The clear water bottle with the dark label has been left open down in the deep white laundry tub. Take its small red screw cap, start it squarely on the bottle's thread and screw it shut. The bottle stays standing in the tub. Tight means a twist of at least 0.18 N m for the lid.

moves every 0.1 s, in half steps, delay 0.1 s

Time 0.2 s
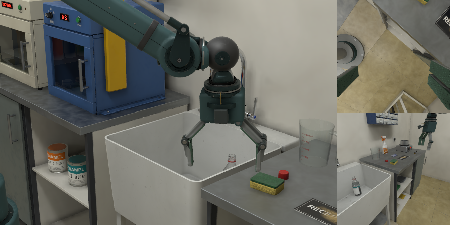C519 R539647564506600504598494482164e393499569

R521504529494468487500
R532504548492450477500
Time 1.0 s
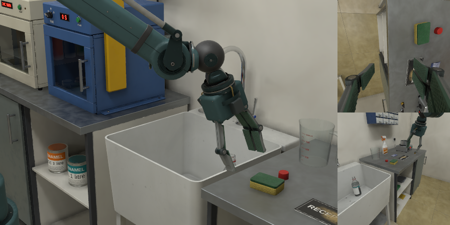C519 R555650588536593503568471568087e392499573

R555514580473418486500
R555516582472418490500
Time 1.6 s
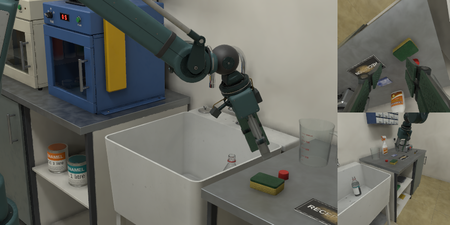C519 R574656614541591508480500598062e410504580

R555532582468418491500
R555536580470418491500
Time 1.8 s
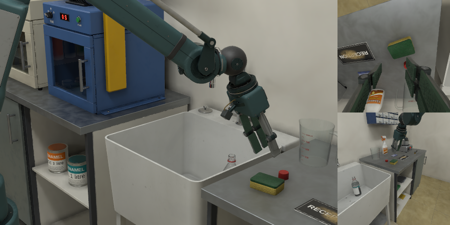C519 R580660623540591509451513586062e418506583

R552536575472422490500
R548534571474428490500
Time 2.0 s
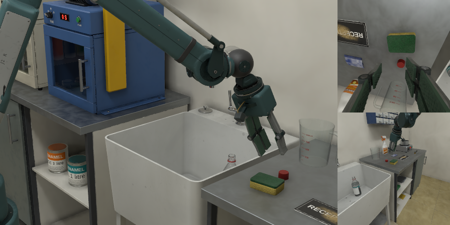C519 R587665634540591511424526559062e429512589

R537526555480444491500
R524516537487462494500
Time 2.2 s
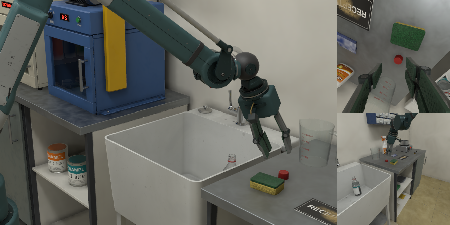C519 R590667639540591512415532542062e432514591

R513508518493480497500
R505504507
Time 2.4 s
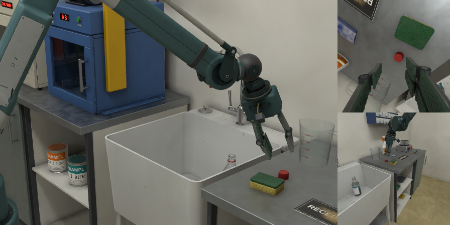C519 R593669643540591512411535529062e436516593

hold
hold
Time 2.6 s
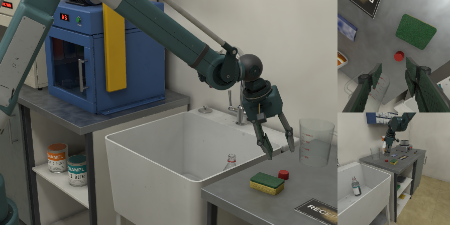C519 R593669643540591512411535529062e436516593

R500500498500500500500
R502504500499498504500
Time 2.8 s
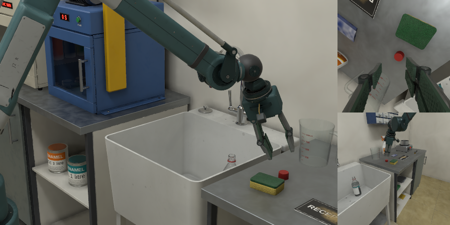C519 R593669643540591512411535529062e436516593

R504510501497496509500
R507520503492492515500
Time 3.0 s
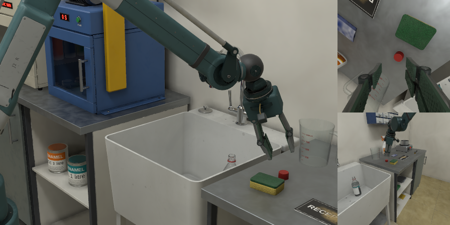C519 R593669643538592512410534528062e437516593

R509526503489490520500
R515534504488488524500
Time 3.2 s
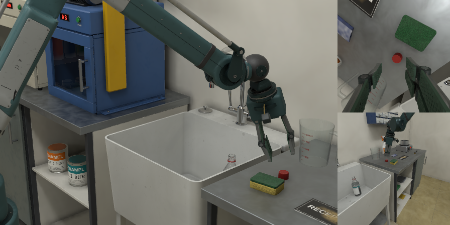C519 R594672643532594510407529524062e440518594

R515536506488486528500
R513538506489484530500
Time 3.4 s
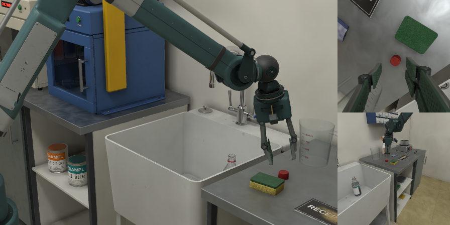C519 R596676644522597507404521518062e446523596

R511540504488486528500
R511546502492490524500
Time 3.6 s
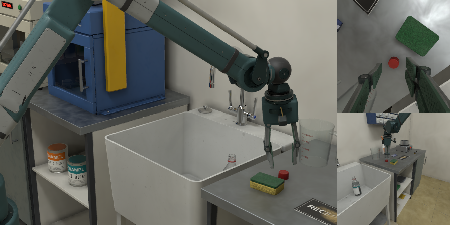C519 R597680644511599504401510511062e454529599

R509548503495492517500
R504540501497496509500
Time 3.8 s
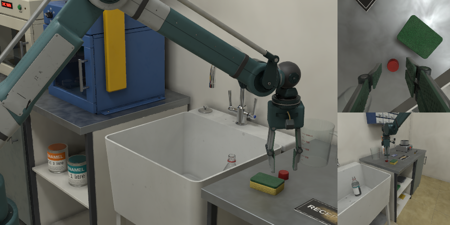C519 R598685645502600501400502508062e461535601

R500528502498498502500
R500514498
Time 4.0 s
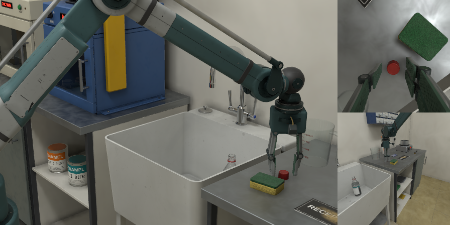C519 R598689645500600500400500506062e465539602

hold
hold
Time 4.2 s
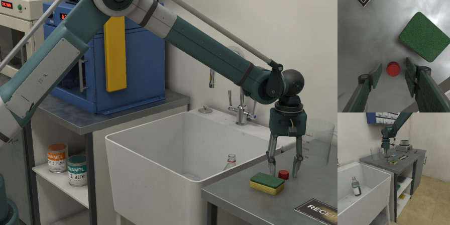C519 R598691645500600500400500506062e466540602

R500500502500500500460
R500500500500500500460
R500500500500500500460
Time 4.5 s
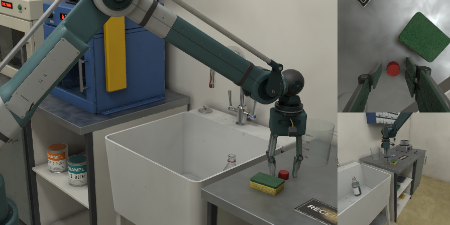C519 R598691645500600500400500506062e466540602

hold
R500500500500500500460
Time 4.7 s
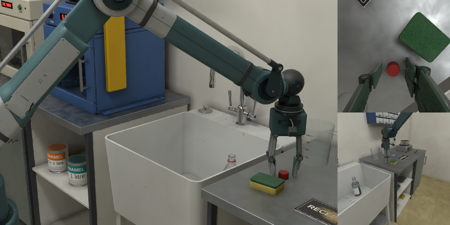C519 R598691645500600500400500506053e466540602

R500500500500500500460
R500500500500500500490
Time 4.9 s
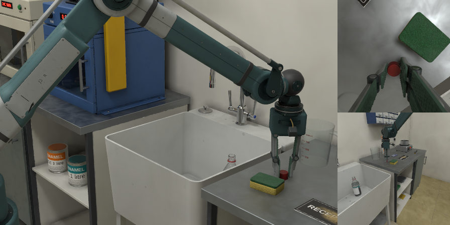C519 R598690645500600500400500506033e466539602

R500500500500500500490
R500500500500500500490
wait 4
R500486502501496496500
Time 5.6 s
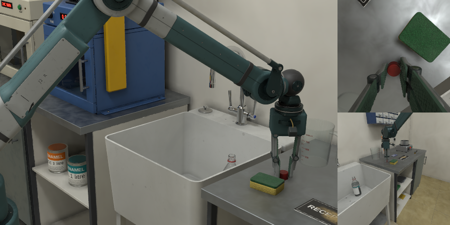C519 R598691645500600500400500506033e466540602

R499470504501488492500
R494444511504474485500
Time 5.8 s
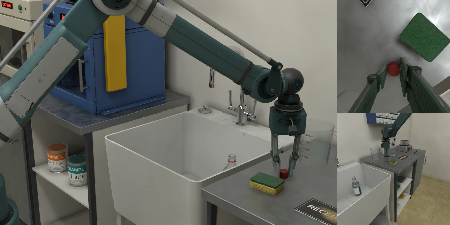C519 R598688645502600501400502504033e465539602

R492426524504464477500
R480424542504454471500
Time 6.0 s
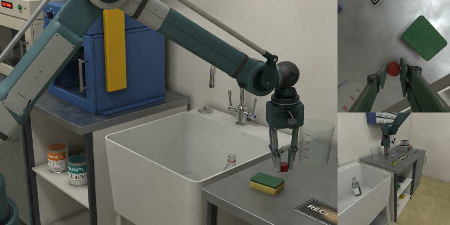C519 R598682647507600502401508492033e460534601

R470442564503448469500
R460466581501446469500
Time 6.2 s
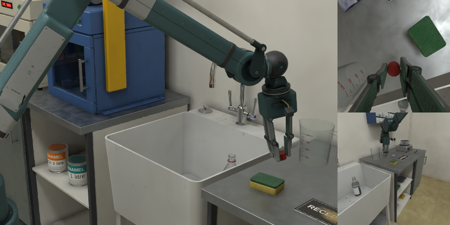C519 R595674652518598506405518474033e452528601

R456486592501446469500
R455496598498448474500
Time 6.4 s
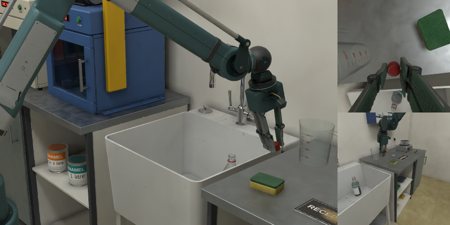C519 R591671662527596510415529455033e444522601

R452498597497448478500
R453500599494448485500
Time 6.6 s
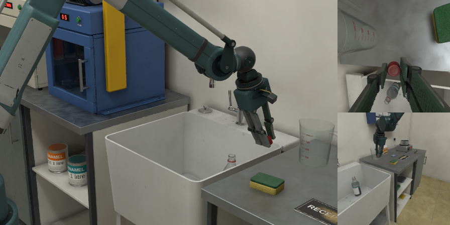C519 R586670672534593514429536439033e438520603

R452500597492448487500
R455502598490448489500
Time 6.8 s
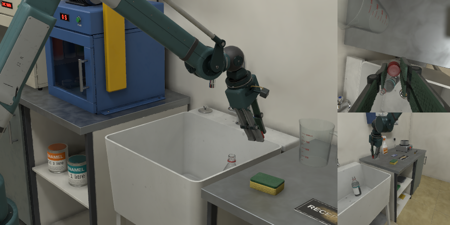C519 R580670683537591518445537425033e435518606

R453506599489448492500
R454518596487448494500
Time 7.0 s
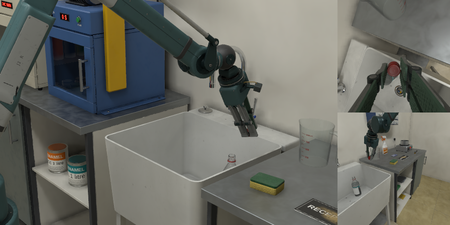C519 R575670694537591521462535414033e433518609

R456532592485448494500
R459546585485448494500
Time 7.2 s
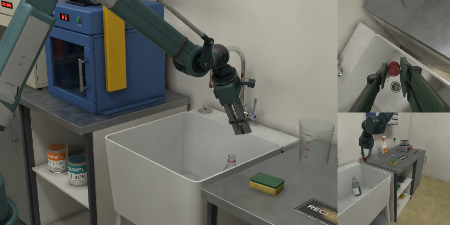C519 R570673704536591522481530406033e432519613

R460560581485448496500
R465572572486450498500
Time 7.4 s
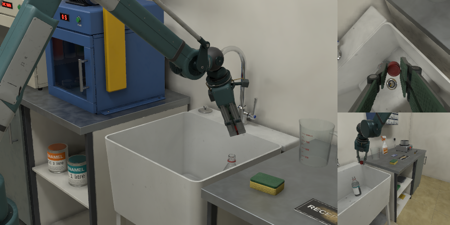C519 R566679714534591523501524403033e434522618

R468578566484452499500
R471578559486456498500
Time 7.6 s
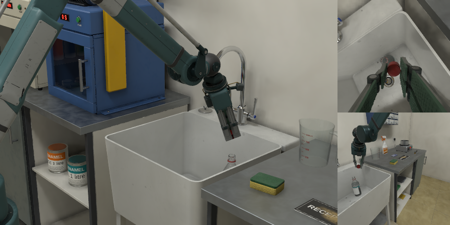C519 R562687721531592523519518404033e436526624

R476572550488462500500
R483552535492472499500
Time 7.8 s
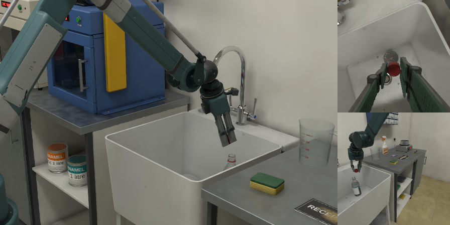C519 R559696728529593523535512407033e440531630

R489530522494482501500
R493512509
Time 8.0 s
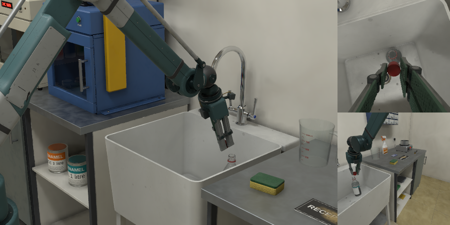C519 R557701731527594522544509410033e442534634

hold
hold
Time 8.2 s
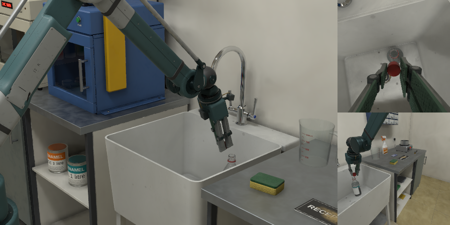C519 R557701732526594522545508411033e443535635

hold
R520510511
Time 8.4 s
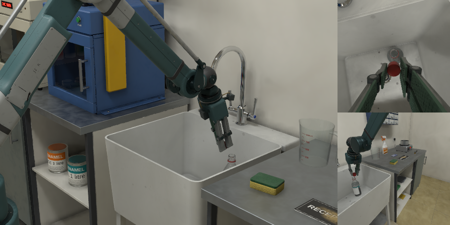C519 R557701732526594522545509411033e443535635

R536522523498500500500
R538534524
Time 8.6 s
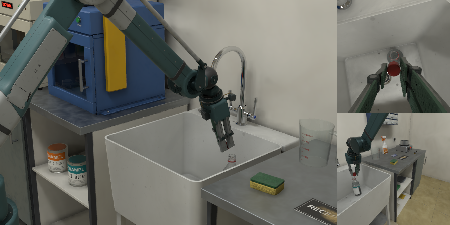C519 R560703734526594522545508411033e444537636

R529534518500502500500
R520532511500502500500
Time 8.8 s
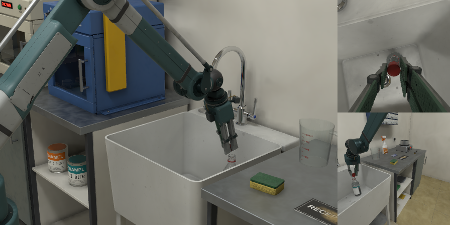C519 R563707736525595521545508411033e448541639

R511526506500500500500
R507516505
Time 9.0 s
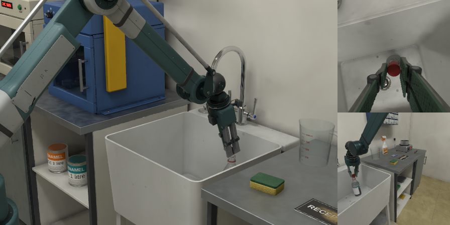C519 R565711737525595521545508411033e451546641

R505510505
R507506505498500502500
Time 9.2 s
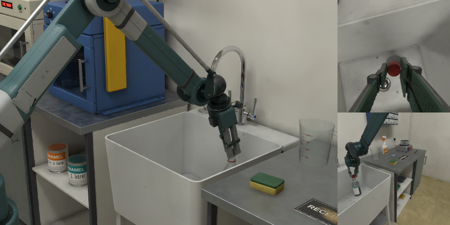C519 R566712738525595521545508411033e451546642

R509502507497500505500
R509500509493500509500
